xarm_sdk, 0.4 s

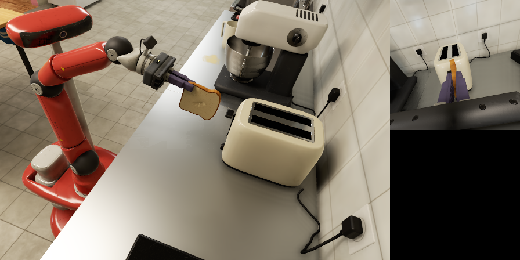R 479 74 1138, 98 0 -21, 0 -100 0, 6. Camera 630 -462 1538, -15 68 -72, 94 32 11
arm.set_servo_cartesian([479.0, 74.1, 1138.0, -179.6, -78.0, -0.4])
arm.set_gripper_position(50)

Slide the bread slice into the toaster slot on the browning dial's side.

arm.set_servo_cartesian([500.1, 73.5, 1152.0, -180.8, -80.0, 1.3])
arm.set_gripper_position(60)
